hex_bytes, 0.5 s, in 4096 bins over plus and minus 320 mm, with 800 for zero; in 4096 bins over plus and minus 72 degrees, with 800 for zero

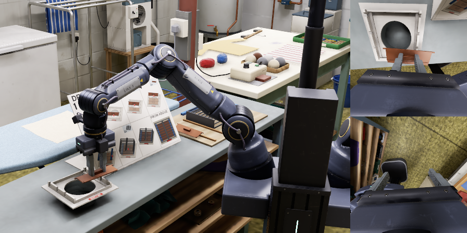R 790 575 1813, 0 100 0, 99 0 -17, 110. L -224 726 1321, 0 100 1, 75 -1 66, 31. Base. Camera 1690, 1 38 92, 100 -2 0

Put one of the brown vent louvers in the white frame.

7FE8007FF8008008000007DA7308238047FA7ABFFF800800800
